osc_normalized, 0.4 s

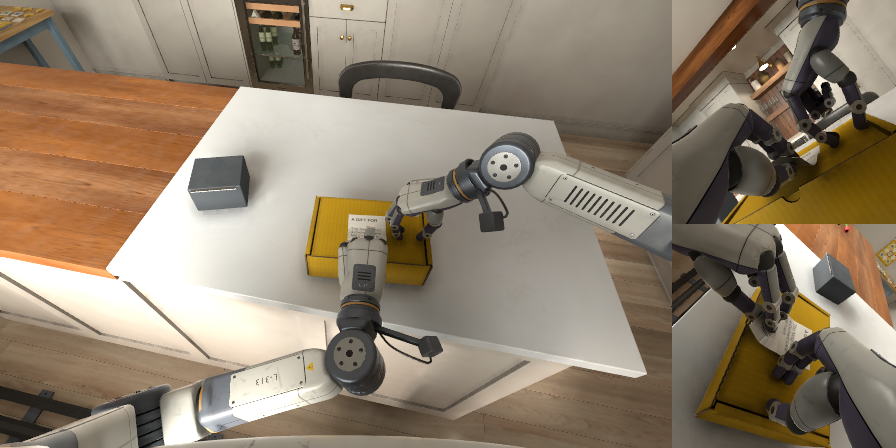R 492 -145 93, 1 0 -100, 25 97 0, 23, tips 15 27 124, 24 66 125, 6 65 125, -10 40 66, -21 39 59. L 456 -67 101, 78 -9 -62, -61 7 -79, 0, tips 15 -42 124, 23 -51 125, 7 -53 125, -10 -41 58, -21 -40 53. Base. Head 0 52. Camera 124 0 593, 62 0 -79, 0 -100 0

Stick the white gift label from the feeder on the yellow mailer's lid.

[0.000, 0.000, 0.000, 0.000, 0.000, 0.000, 0.50, 0.000, 0.000, 0.000, 0.000, 0.000, 0.000, 0.000, 0.000, 0.000, 0.000, 0.000, 0.000, 0.000, 0.000, 0.000, 0.067, -0.004, 0.097, 0.000, 0.053, -0.003, 0.99, 0.000, 0.000, 0.000, 0.000, 0.000, 0.000, 0.000, 0.000, 0.000, -0.003, -0.005, -0.007, 0.000, 0.000, 0.000, 0.000, 0.000, 0.000, 0.000, 0.000]
